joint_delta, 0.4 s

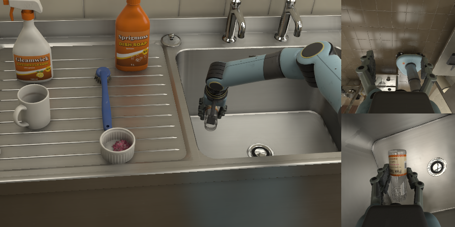R joints -31 78 59 76 -50 82, 195 -837 749, -8 -33 -94, -97 26 -1, 40. L joints 53 0 63 0 -115 0, 613 241 884, -3 0 -100, 0 -100 0, 104. Torso joints 412. Camera 603 470 1959, -15 -73 -67, -99 14 7

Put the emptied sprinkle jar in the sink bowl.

R515427509413519526495
